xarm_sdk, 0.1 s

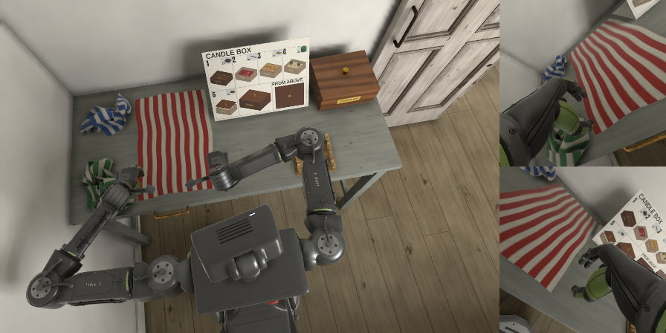R 411 61 925, 3 -1 -100, 99 10 3, 49, tips 15 16 124, 24 79 126, 6 79 125, -10 40 66, -21 39 59. L 414 352 915, 4 -1 -100, -100 2 -4, 51, tips 15 -14 124, 24 -80 125, 6 -80 125, -10 -40 66, -21 -39 60. Base. Camera -38 -5 2052, 36 -5 -93, -18 -98 -2
right.set_servo_cartesian([411.4, 61.4, 924.9, 178.4, 0.7, 95.8])
right.set_gripper_position(431)
right.move_thumb(15.3, 15.6, 124.3)
right.move_index(23.9, 79.3, 125.5)
right.move_middle(5.8, 79.1, 125.4)
right.move_ring(-9.7, 40.2, 65.9)
right.move_little(-20.9, 39.1, 59.1)
left.set_servo_cartesian([414.4, 351.6, 915.0, -177.8, -0.3, -91.0])
left.set_gripper_position(448)
left.move_thumb(14.8, -14.3, 124.0)
left.move_index(23.9, -80.0, 125.2)
left.move_middle(6.4, -79.7, 125.4)
left.move_ring(-9.8, -40.0, 65.6)
left.move_little(-21.5, -38.7, 59.5)
base.move(0.0, 0.0, 0.0)

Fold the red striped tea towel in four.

right.set_servo_cartesian([412.1, 85.0, 899.8, 177.4, 0.1, 95.8])
right.set_gripper_position(439)
right.move_thumb(15.2, 14.5, 124.3)
right.move_index(23.9, 79.1, 125.5)
right.move_middle(5.8, 79.0, 125.4)
right.move_ring(-9.8, 41.0, 66.0)
right.move_little(-20.8, 39.6, 59.2)
left.set_servo_cartesian([415.5, 361.8, 889.7, -177.4, -0.2, -90.7])
left.set_gripper_position(447)
left.move_thumb(14.6, -13.8, 124.0)
left.move_index(23.9, -79.8, 125.3)
left.move_middle(6.4, -79.9, 125.5)
left.move_ring(-9.9, -40.2, 66.1)
left.move_little(-21.3, -39.2, 60.1)
base.move(0.1, -0.2, 0.0)
